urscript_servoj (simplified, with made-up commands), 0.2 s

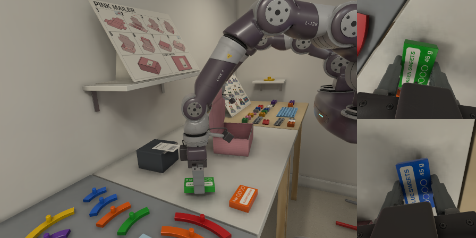R joints 7 53 14 70 2 32 -9, 598 -245 839, 18 0 -98, 2 -100 0, 49. L joints 22 45 20 79 0 36 -4, 486 365 837, 0 0 -100, 32 -95 0, 49. Torso joints 687. Base. Camera 300 878 1181, 40 -88 -27, -92 -39 -8
right: servoj([0.1142, 0.9291, 0.2457, 1.2156, 0.0388, 0.5664, -0.1644])
right: rq_move(123)
left: servoj([0.3927, 0.7806, 0.3457, 1.3824, -0.0012, 0.6323, -0.0641])
left: rq_move(123)
set_torso([0.687])
set_base([0.000, 0.000, 0.0000])

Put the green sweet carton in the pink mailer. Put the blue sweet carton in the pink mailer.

right: servoj([0.1141, 0.9113, 0.2357, 1.2175, 0.0371, 0.5952, -0.1620])
right: rq_move(129)
left: servoj([0.3912, 0.7589, 0.3359, 1.3884, -0.0016, 0.6607, -0.0622])
left: rq_move(130)
set_base([0.000, 0.000, -0.0001])
